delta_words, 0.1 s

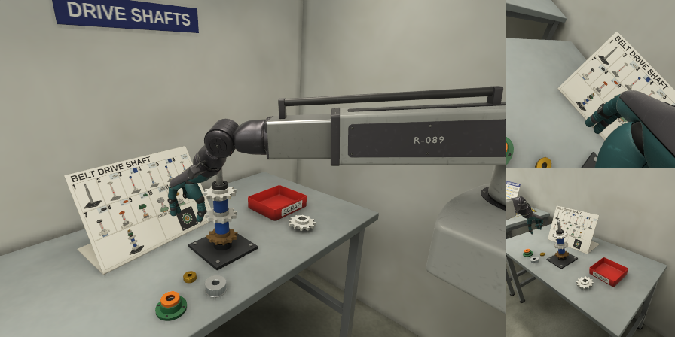R -168 350 673, 0 100 0, -87 0 50, 62, tips 15 9 122, 24 86 123, 7 86 123, -8 32 78, -18 33 70. Base. Camera 560, 0 33 94, 100 1 0

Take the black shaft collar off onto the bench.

R right 16 up 46 away 40 tipaway 0 close 1t500500500m500500500r500500500l500500500 B500500500
